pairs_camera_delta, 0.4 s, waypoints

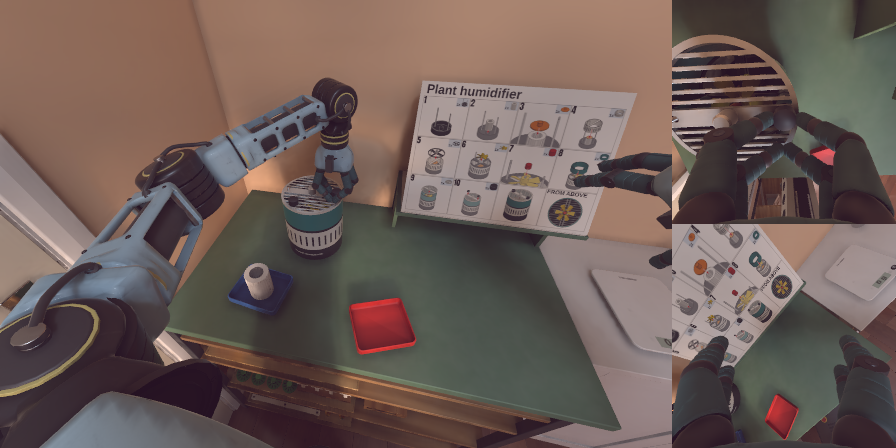R 394 -16 349, 24 14 96, 52 82 -25, 112, tips 19 -66 131, 19 66 131, -19 66 131, -19 -66 131. L -4 -73 651, 0 72 69, 97 17 -18, 19, tips 18 18 130, 19 -17 131, -19 -7 127, -19 6 127. Base. Head 32 44. Camera 1416, 0 -72 -69

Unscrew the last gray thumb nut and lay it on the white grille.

R: position x=+0 y=+0 z=+0 rotation rx=+0.1 ry=-0.3 rz=+0.3 thumb thumb_x=+0 thumb_y=+0 thumb_z=+0 index index_x=+0 index_y=+0 index_z=+0 middle middle_x=+0 middle_y=+0 middle_z=+0 ring ring_x=+0 ring_y=+0 ring_z=+0 | L: position x=+20 y=-4 z=+4 rotation rx=-0.2 ry=-44.4 rz=-42.6 grip=-15 thumb thumb_x=+0 thumb_y=-10 thumb_z=-3 index index_x=+0 index_y=+17 index_z=-6 middle middle_x=+0 middle_y=+4 middle_z=-1 ring ring_x=+0 ring_y=-5 ring_z=-2 | base forward=+0 left=+0 turn_left=+0.0 | head pan=-0.1 tilt=+0.0
